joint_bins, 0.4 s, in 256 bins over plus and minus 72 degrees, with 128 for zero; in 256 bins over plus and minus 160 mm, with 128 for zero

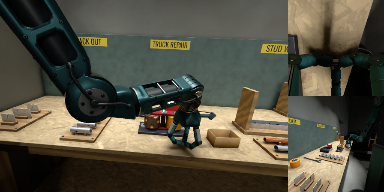R joints -13 20 77 26 -66 138, 526 145 17, 0 0 -100, -64 -77 0, 14, tips 0 -16 135, 12 7 136, -13 8 136. Torso joints 726. Base. Camera 262 -258 335, 24 93 -28, 97 -23 4

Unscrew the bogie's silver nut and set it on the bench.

128 129 120 130 134 125 0 128 124 133 133 130 135 123 130 135 128 128 128 128
